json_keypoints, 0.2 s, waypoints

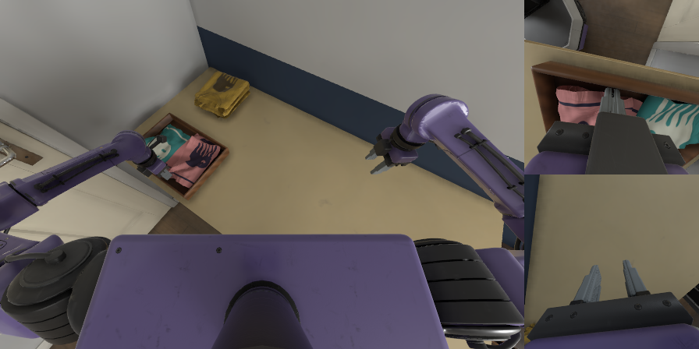R 365 -354 997, 0 0 -100, -100 -6 0, 41. L 396 384 842, -2 -3 -100, 55 84 -4, 2. Base. Head 0 66. Camera 109 0 1486, 41 0 -91, 0 -100 0
{"right": {"points": [365.1, -353.8, 1117.4, 395.4, -351.7, 997.4, 334.4, -355.5, 997.4]}, "left": {"points": [398.7, 387.7, 961.9, 401.9, 393.2, 841.5, 389.8, 374.7, 842.4]}, "base": [0.0, 0.0, 0.000], "head": [-0.002, 1.149]}

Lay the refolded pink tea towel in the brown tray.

{"right": {"points": [365.3, -353.9, 1117.4, 395.4, -351.5, 997.3, 334.4, -355.6, 997.5]}, "left": {"points": [426.2, 418.5, 959.3, 419.9, 410.0, 839.1, 406.4, 389.4, 843.9]}, "base": [0.0, 0.0, 0.001]}
